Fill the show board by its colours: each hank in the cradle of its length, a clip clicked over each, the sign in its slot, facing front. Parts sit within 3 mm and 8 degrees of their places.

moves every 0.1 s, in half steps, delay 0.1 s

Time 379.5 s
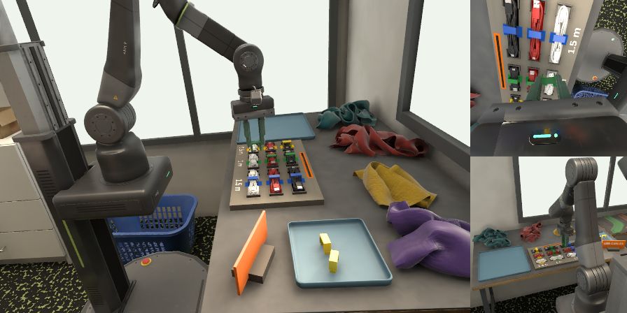C524 R502579454500600499401500485028e440453469

R490534545502524501500
R493528531500516500500
R496516518500510500500
R497506508
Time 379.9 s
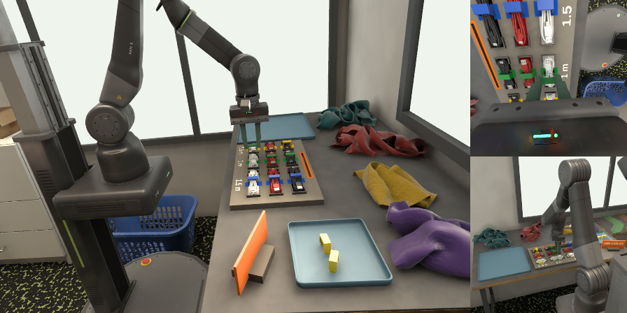C524 R500586464500600499400500503028e443455474

R497502501
hold
hold
hold
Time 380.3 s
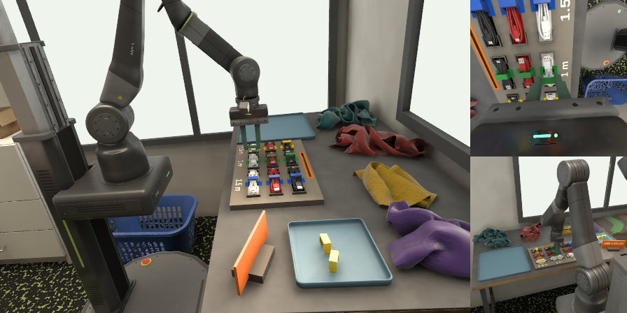C524 R500587466500600500400500505028e444455474

hold
hold
R499500497
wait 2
R498498499
hold
R498500499
R498510499
R497518501
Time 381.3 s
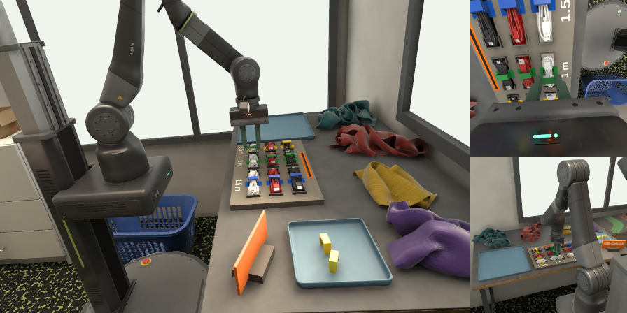C524 R500587465500600500400500505028e444455474

R499522502
R499522502
R498518499
R498514499
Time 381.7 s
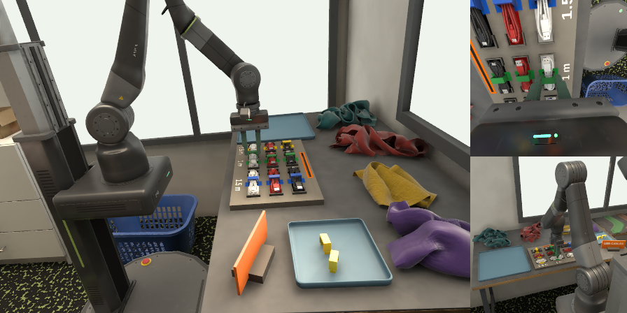C524 R500591465499600500400499505028e448457475

R498512499
R500510500
hold
R498502499
